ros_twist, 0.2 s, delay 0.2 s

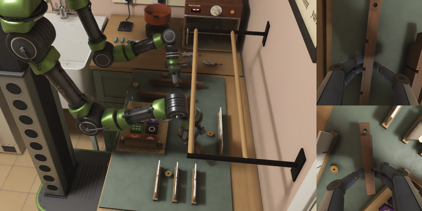R 619 -196 74, 4 0 -100, -78 -63 -3, 14, tips 0 -17 144, 12 14 146, -12 14 146. L 539 194 41, 18 6 -98, 2 -100 -6, 14, tips 0 14 144, 12 -17 146, -12 -17 146. Base. Camera 575 -1070 1091, -7 72 -69, 99 11 1

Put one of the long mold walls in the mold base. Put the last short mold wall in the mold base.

right_twist: {linear: {x: -0.148, y: 0.162, z: 0.058}, angular: {x: -0.05, y: 0.07, z: 0.61}}
right_gripper: {position: 0.001}
right_thumb: {thumb_x: 0.000, thumb_y: 0.000, thumb_z: 0.000}
right_index: {index_x: 0.000, index_y: 0.000, index_z: 0.000}
right_middle: {middle_x: 0.000, middle_y: 0.000, middle_z: 0.000}
left_twist: {linear: {x: -0.001, y: 0.002, z: 0.000}, angular: {x: 0.00, y: 0.00, z: 0.00}}
left_gripper: {position: 0.000}
left_thumb: {thumb_x: 0.000, thumb_y: 0.000, thumb_z: 0.000}
left_index: {index_x: 0.000, index_y: 0.000, index_z: 0.000}
left_middle: {middle_x: 0.000, middle_y: 0.000, middle_z: 0.000}
cmd_vel: {linear: {x: 0.000, y: 0.000}, angular: {z: 0.00}}
